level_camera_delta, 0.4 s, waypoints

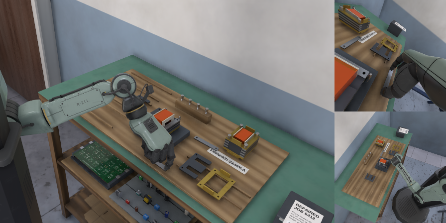R 29 713 716, 4 100 6, 74 1 -67, 46, tips 20 12 149, 20 101 150, 8 52 81, -13 49 72. Base. Camera 744, 5 59 80, 100 -9 0

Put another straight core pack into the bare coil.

R499499501501500501485t501530496i503470496m500501496r500502496 B500500500
